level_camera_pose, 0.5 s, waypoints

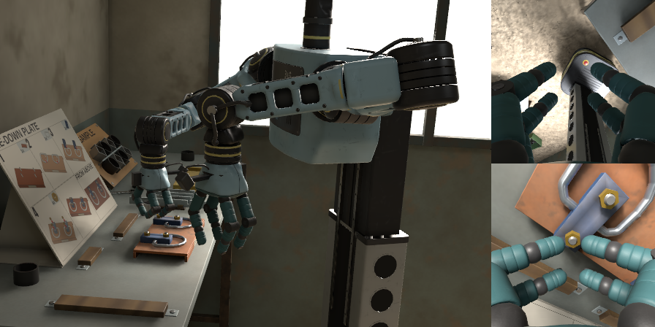R -205 512 1463, 0 100 0, 56 0 -83, 13, tips 19 -14 109, 19 15 110, -19 14 109, -19 -14 109. L -26 375 987, 1 100 -1, -70 1 72, 33, tips 19 25 131, 19 -25 131, -19 -25 131, -19 25 131. Base. Camera 546, 1 24 97, 100 -4 0
R449628616500600500556500417013t500500500i500500500m500500500r500500500 L494594497501600499430501572033t500500500i500500500m500500500r500500500 B500500500

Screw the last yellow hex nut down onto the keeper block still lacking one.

R454628614500600500597500524013t500500501 Lm500499500
